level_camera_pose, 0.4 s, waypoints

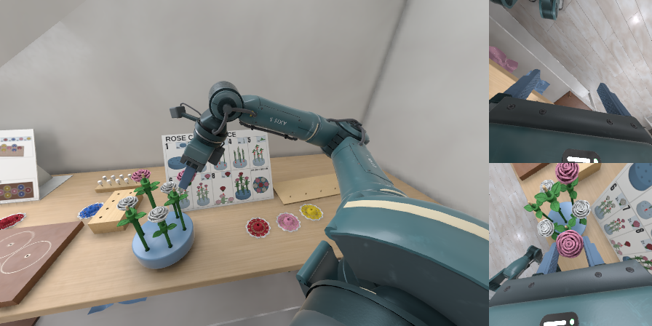R -139 233 337, -49 87 5, 10 0 100, 45. L -453 293 -89, 0 100 0, -73 0 -68, 110. Base. Head -43 30. Camera 482, 0 50 87, 100 0 0
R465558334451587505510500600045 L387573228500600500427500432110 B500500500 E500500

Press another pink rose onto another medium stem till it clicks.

R465558334451587505510500600035
